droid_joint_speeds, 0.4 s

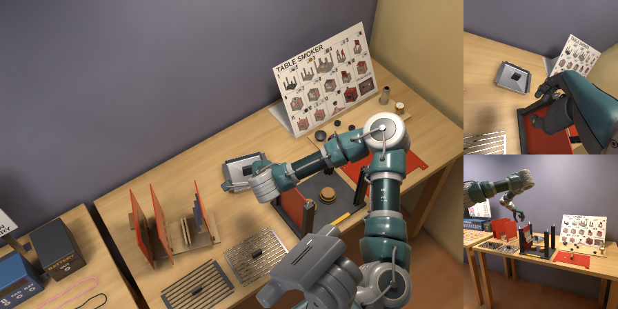R joints 111 44 -125 119 53 -79 115, 541 -179 258, 8 -4 -100, 84 -54 9, 30, tips 14 24 124, 24 70 125, 6 69 125, -10 40 66, -21 39 59. Torso joints 790. Base. Camera -116 217 1477, 53 -26 -81, -54 -84 -9

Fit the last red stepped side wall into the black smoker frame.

[-0.06, 0.06, 0.09, -0.06, -0.11, 0.47, -0.64, 0.68, 0.000, 0.000, 0.000, 0.000, 0.000, 0.000, 0.000, 0.000, 0.000, 0.000, 0.000, 0.000, 0.000, 0.000, 0.000, -0.003, 0.000, 0.000, 0.000]
